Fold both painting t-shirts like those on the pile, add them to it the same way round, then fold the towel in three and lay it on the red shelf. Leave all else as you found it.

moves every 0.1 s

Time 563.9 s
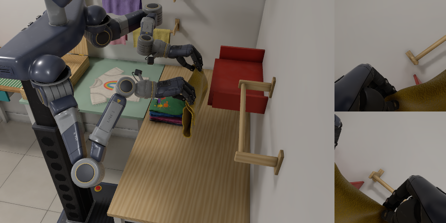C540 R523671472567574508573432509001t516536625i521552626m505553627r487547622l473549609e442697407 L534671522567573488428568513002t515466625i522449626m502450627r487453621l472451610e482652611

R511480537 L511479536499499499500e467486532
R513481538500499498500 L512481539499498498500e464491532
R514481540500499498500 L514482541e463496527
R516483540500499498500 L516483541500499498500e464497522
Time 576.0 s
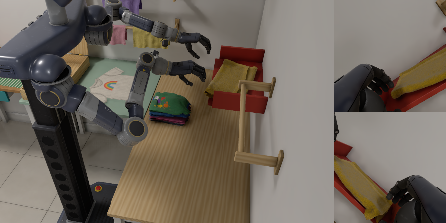C540 R533690525558581504581441507043t515518624i521575625m504576625r487575622l472578609e470695449 L544690580558581491420559513043t515482624i521424625m504424626r488424622l473422609e431658637

hold
L498499499
hold
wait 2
R505499499501500501500
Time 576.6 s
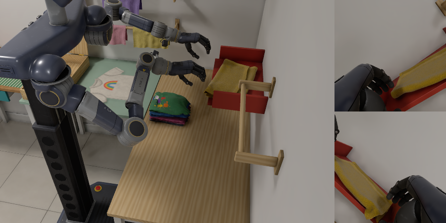C540 R533690525559581504581441507043t515518624i521575625m504576625r487575622l472578609e470695449 L544690580558581491420559513043t515482624i521424625m504424626r488424622l473422609e431658637

R512499500500500503500
R516499500500500505500
R517499500500500505500
R520500500500500505500
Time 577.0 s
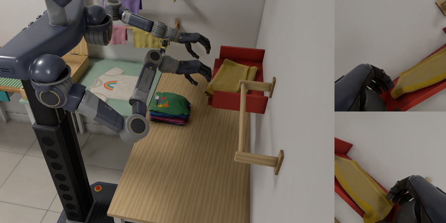C540 R540690525553585504584447506043t515518624i521575625m504576625r487575622l472578609e472692451 L544690580558581491420559513043t515482624i521424625m504424626r488424622l473422609e431658637

R522501500500501506500
R524501499500501507500e509484508
R525501499500500508500
R526502499500500507500
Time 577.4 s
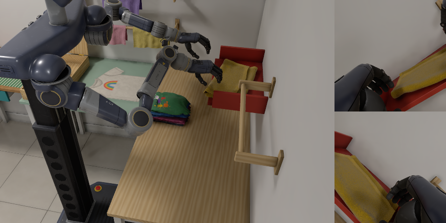C540 R551691525543590503590457506043t515518624i521575625m504576625r487575622l472578609e476686454 L544690580558581491420559513043t515482624i521424625m504424626r488424622l473422609e431658637

R526504499500501507500
R525506498500501506500
R522508498499501505500
R516510499499501504500
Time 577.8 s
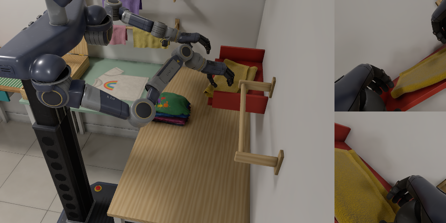C540 R562694525534594502594466505043t515518624i521575625m504576625r487575622l472578609e478680460 L544690580558581491420559513043t515482624i521424625m504424626r488424622l473422609e430658637

R510510499500501503500
R505512499
R503512498
R500508499
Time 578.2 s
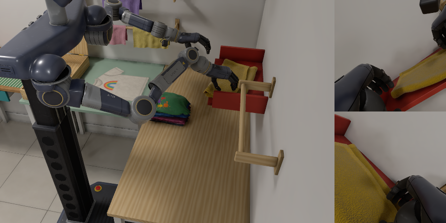C540 R566700525531595502595469504043t515518624i521575625m504576625r487575622l472578609e478680462 L544690580558581491420559513043t515482624i521424625m504424626r488424622l473422609e430658637

R499502499
hold
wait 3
R499500499
R499501499t501501500
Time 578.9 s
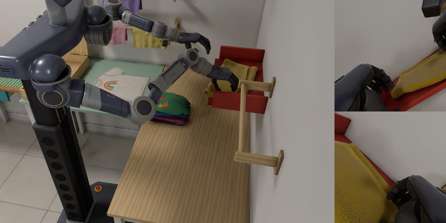C540 R566700525531595502595469504043t515518624i521575625m504576625r487575622l472578609e478681462 L544690580558581491420559513043t515482624i521424625m504424626r488424622l473422609e430658637

R499502499
R499502499
R499502499
R500501499t500500501
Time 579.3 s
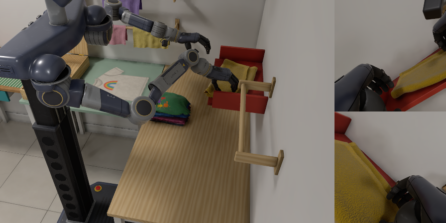C540 R566701525531595502595469504042t515518624i521575625m504576625r487575622l472578609e478681462 L544689580558581491420559513043t515482624i521424625m504424626r488424622l473422609e431658637

R503501499
R505501498
R506501498
R507501498
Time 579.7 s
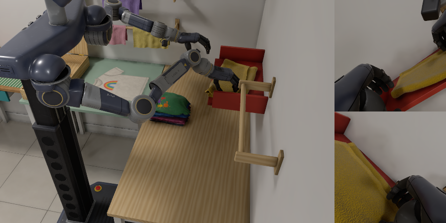C540 R568701525531595502595469504043t515518625i521575625m504576625r487575622l472578609e478680463 L544690580558581491420559513043t515482624i521424625m504424626r488424622l473422609e431658637

R507501498
R507501498
R507500498t500501499
R507500498
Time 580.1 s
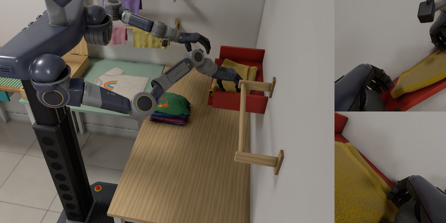C540 R571701525531595502595469504043t515518625i521575625m504576625r487575622l472578609e479678465 L544690580558581491420559513043t515482624i521424625m504424626r488424622l473422609e431658637

R506501498
R506500498
R507500498
R507500498
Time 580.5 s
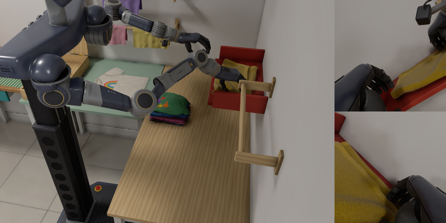C540 R575701525531595502595469504042t515519624i521575625m504576625r487575622l472578609e479676467 L544690580558581491420559513043t515482624i521424625m504424626r488424622l473422609e431658637

R506499499
R505500499t501500500
R503500498
hold
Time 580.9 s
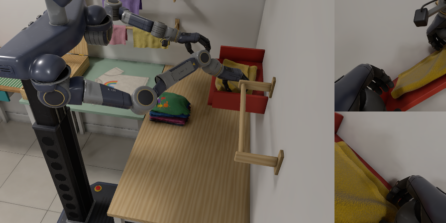C540 R578701525531595502595469504042t515518624i521575625m504576625r487575622l472578609e479675469 L544690580558581491420559513043t515482624i521424625m504424626r488424622l473422609e431658637

hold
R499494499
R499489499
R498486500500500499500t499500501
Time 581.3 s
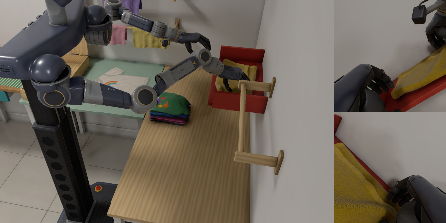C540 R578699524531595502595469504042t516518624i521575625m504576625r487575622l472578609e480674469 L544690580558581491420559513043t515482624i521424625m504424626r488424622l473422609e431658637

R498485500500500497500
R498485499500500495500t499500500
R497487499500500494500
R497490500501500494500
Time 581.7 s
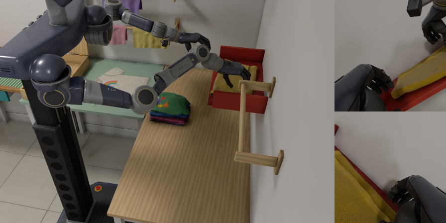C540 R578693525537593501593463504042t515518624i521575625m504576625r487575622l472578609e480673467 L544690580558581491420559513043t515482624i521424625m504424626r488424622l473422609e430658637

R497493500501500495500
hold
hold
R499499499
hold
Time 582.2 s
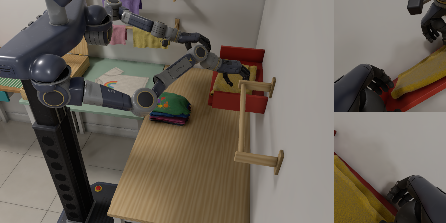C540 R578691525541591502591459504042t515518624i521575625m504576625r487575622l472578609e480675466 L544690580558581491420559513043t515482624i521424625m504424626r488424622l473422609e430658637

hold
R500501499t500504500i500496500m500496500r500496500l500496500
R502504500500500499500t500511500i500489500m500489500r500489500l500489500
R503506500t501508499i500496500m500499500r500495500l500495500
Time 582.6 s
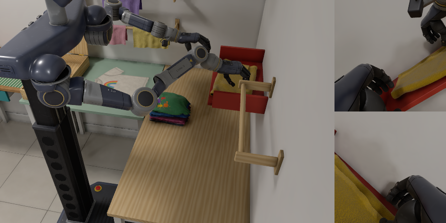C540 R579693525542591502591458504029t515525624i521568625m504569625r487569622l472571609e480674467 L544690580558581491420559513043t515482624i521424625m504424626r488424622l473422609e430658637

R503508500499500499500t500501500i500498500m500498500r500498500
R502509500t500503500i500497500m500495500r500497500l500497500
R502509499t500502500m500495500
R502509498t500504500i500496500m500495500
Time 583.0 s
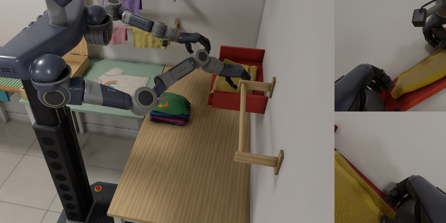C540 R581697526542591501591458504023t515528624i521565625m504566625r487565622l472568609e479675468 L544690580558581491420559513043t515482624i521424625m504424626r488424622l473422609e430658637

R501509498t501510497i500494498m500498499
R500508498t500501500i500499500m500499500
R500506498t500505499i500497500m500498500
R499503499t499496502i500502501m500500501
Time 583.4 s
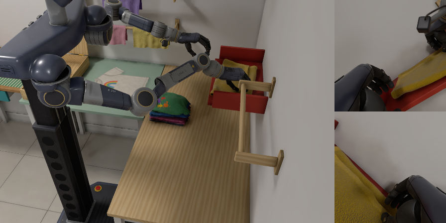C540 R582700525542591501591458504015t515533623i521562625m504564625r487565622l472567609e479676469 L544690580558581491420559513043t515482624i521424625m504424626r488424622l473422609e430658637

hold
Rm500501500
Ri500501500
Rt500499500
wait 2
R499500499t500499500
R499501499
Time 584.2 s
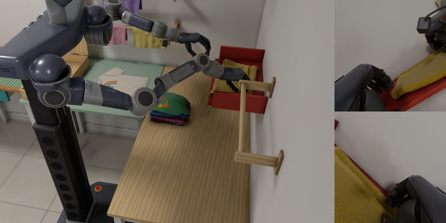C540 R582701525542591501591458504020t515530624i521564625m504564625r487565622l472567609e479676469 L544690580558581491420559513043t515482624i521424625m504424626r488424622l473422609e430658637

hold
R499500498
R499501498
R500501499t500499500
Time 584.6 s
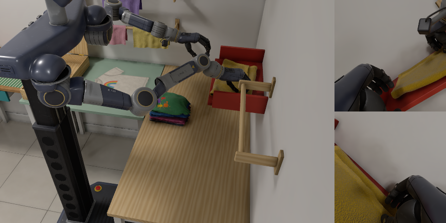C540 R582701525542591501591458504020t515530624i521564625m504564625r487565622l472567609e479676469 L544690580558581491420559513043t515482624i521424625m504424626r488424622l473422609e430658637

R503501499
R505500499
R505500499
R505500499t501499500
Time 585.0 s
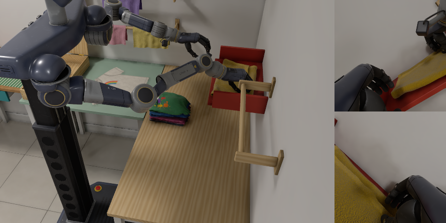C540 R585701525542591501591458504020t515529624i521564625m504564625r487565622l472567609e479674472 L544690580558581491420559513043t515482624i521424625m504424626r488424622l473422609e431658637

R505499499
R505499498
R505500498
R505500499
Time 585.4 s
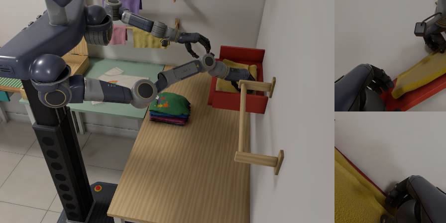C540 R588701525542591501591458504021t516529624i521564625m504564625r487565622l472567609e479672475 L544690580558581491420559513043t515482624i521424625m504424626r488424622l473422609e431658637

R505499499
R503500499t499500500
hold
Rt500501500
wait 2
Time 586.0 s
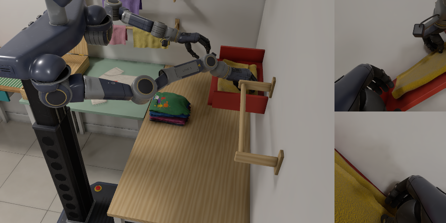C540 R589701526542591501591458504020t515529624i521564625m504564625r487565622l472567609e479669478 L544690580558581491420559513043t515482624i521424625m504424626r488424622l473422609e431658637

Rt500500501 Le501508499
Le498520499
Le498529497
Le499532495
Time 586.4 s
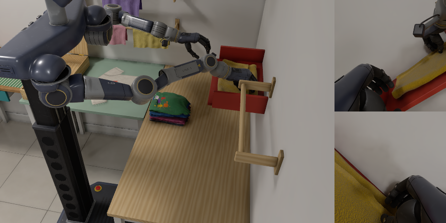C540 R589701526542591501591458504019t515530625i521564625m504564625r487565622l472567609e479670478 L544690580558581490420559513043t515482624i521424625m504424626r488424622l473422609e430665636

Le499534493
Le500536490
Le501537488
Le503538485
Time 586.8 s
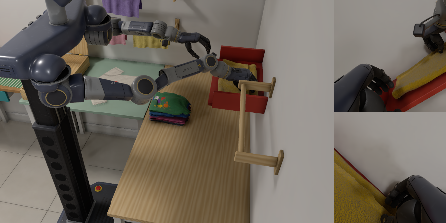C540 R589701525542591501591458504019t515530625i521564625m504564625r487565622l472567609e479669478 L544689580558581490420559513043t515482624i521424625m504424626r488424622l473422609e429681632

Rt499499499 L499499498e504538482
Le505537479
Le506536476
Rt500498500 Le507535474
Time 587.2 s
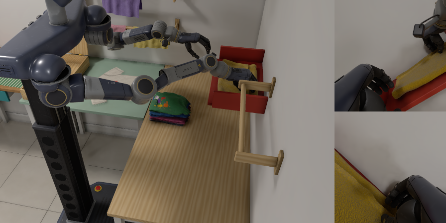C540 R589701525542591501591458504020t515530624i521564625m504564625r487565622l472567609e479669478 L544689580558581490420559513043t515482624i521424625m504424626r488424622l473422609e431698623

R498499498 Le509533472
Rt500497500i500502500m500502500r500502500l500501500 Lt500501500i500499500m500499500r500499500l500499500e510530470
R497493498t500487500i500510500m500510500r500510500l500510500 L498499499t500510500i500491500m500491500r500490500l500491500e507521478
R496485499t499476500i500518500m500514500r500514500l499517500 L497499499t500518500i500482500m500483500r500482500l500483498e503509491
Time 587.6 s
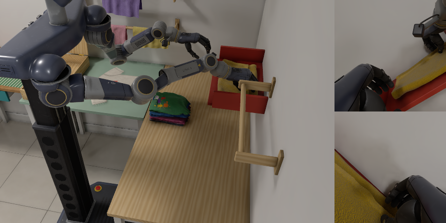C540 R589701525542591501591458504026t515526624i521567625m504568625r487568622l472570610e479669477 L544690580558581490420559514047t515484624i521422625m504422626r488422622l473419609e434710611

R494480500t500466498i500524500m500519500r500520500l500520499 L495498500t500522500i500481500m500480500r500479500l500482496
R492479501501499499500t500470499i500522500m500522501r500525500l500520496 L494497500500500501500i500487500m500485500l500489496
R489479501t500486500i500515500m500520500l501513496 L494497500500500502500i500493500r500493499
R485480500500499499500t500498501i500509500r500512499 L493496501501500503500
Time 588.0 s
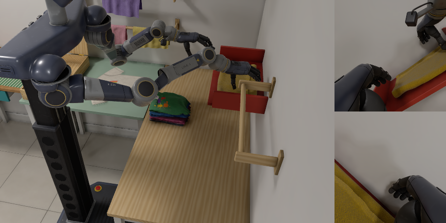C540 R587692526543590502590457504088t515491624i521595626m504594626r487596622l472595607e480669474 L542689581557582491420558514089t515506624i521402626m504401626r488401622l473402606e434710611

R480481501500499498500t500503501m500506499 L492496501501500504500
R477481501l500501500 L492496502500500505500
R474483503500499499500 L491496503500500505500
R471487503501499499500t500501500 L491496503501500505500
